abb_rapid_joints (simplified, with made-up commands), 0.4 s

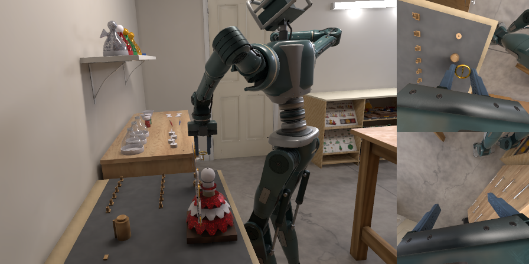R joints 42 119 -24 130 -60 92 -156, 248 -397 1186, 0 0 -100, 0 100 0, 110. L joints 50 116 -91 143 -111 54 -12, 175 401 945, 2 0 -100, -71 -70 -1, 35. Torso joints 481. Base. Camera -484 1193 1306, 63 -73 -26, -77 -64 -5
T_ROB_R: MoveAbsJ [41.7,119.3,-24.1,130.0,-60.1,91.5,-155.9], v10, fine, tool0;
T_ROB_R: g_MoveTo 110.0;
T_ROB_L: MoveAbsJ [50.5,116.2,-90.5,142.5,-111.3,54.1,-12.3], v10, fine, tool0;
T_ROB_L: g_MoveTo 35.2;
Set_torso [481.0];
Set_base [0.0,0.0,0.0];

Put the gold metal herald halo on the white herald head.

T_ROB_R: MoveAbsJ [41.7,119.2,-23.9,129.9,-60.0,91.7,-155.8], v10, fine, tool0;
T_ROB_L: MoveAbsJ [47.0,140.2,-93.6,142.7,-95.3,44.0,-42.8], v300, fine, tool0;
T_ROB_L: g_MoveTo 29.9;
Set_torso [480.1];
Set_base [0.2,-0.1,0.0];
